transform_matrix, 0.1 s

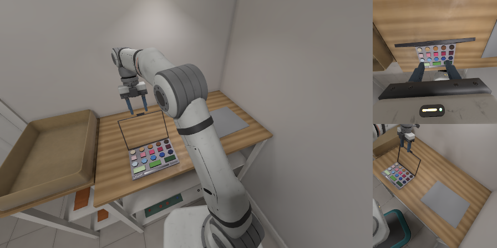R 527 318 1024, -23 -6 -97, 31 -95 -1, 54. Base. Camera 6 143 1408, 72 -7 -69, -9 -100 0
matrix: 0.923 0.312 -0.226 0.527 0.305 -0.950 -0.063 0.318 -0.234 -0.011 -0.972 1.024; gripper: 0.054
base: 0.000 0.000 0.000

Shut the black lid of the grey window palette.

matrix: 0.919 0.314 -0.239 0.561 0.307 -0.949 -0.068 0.330 -0.248 -0.011 -0.969 1.011
